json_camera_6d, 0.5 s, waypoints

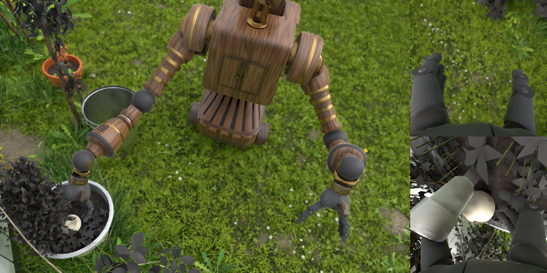R -506 305 1070, -29 93 21, 70 5 71, 74, tips 0 -47 145, 23 46 147, 0 44 147, -23 45 147. L 403 310 978, -24 90 35, -95 -29 8, 126, tips 0 76 145, 23 -74 147, 0 -74 147, -23 -74 147. Camera 1316, 12 -60 -79
{"right": {"position": [-0.506, 0.305, 1.070], "rotation": [-0.656, -0.355, 0.667, 0.698, 0.052, 0.714], "gripper": 0.074, "thumb": [0.000, -0.047, 0.145], "index": [0.023, 0.046, 0.147], "middle": [0.000, 0.044, 0.147], "ring": [-0.023, 0.045, 0.147]}, "left": {"position": [0.403, 0.310, 0.978], "rotation": [-0.177, 0.319, -0.931, -0.954, -0.289, 0.082], "gripper": 0.126, "thumb": [0.000, 0.076, 0.145], "index": [0.023, -0.074, 0.147], "middle": [0.000, -0.074, 0.147], "ring": [-0.023, -0.074, 0.147]}}

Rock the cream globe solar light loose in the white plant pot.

{"right": {"position": [-0.512, 0.315, 1.077], "rotation": [-0.674, -0.349, 0.651, 0.686, 0.033, 0.727], "gripper": 0.075, "thumb": [0.000, -0.047, 0.145], "index": [0.023, 0.046, 0.146], "middle": [0.000, 0.045, 0.147], "ring": [-0.023, 0.045, 0.147]}, "left": {"position": [0.403, 0.310, 0.978], "rotation": [-0.177, 0.319, -0.931, -0.954, -0.289, 0.082], "gripper": 0.126, "thumb": [0.000, 0.076, 0.145], "index": [0.023, -0.074, 0.147], "middle": [0.000, -0.074, 0.147], "ring": [-0.023, -0.074, 0.147]}}
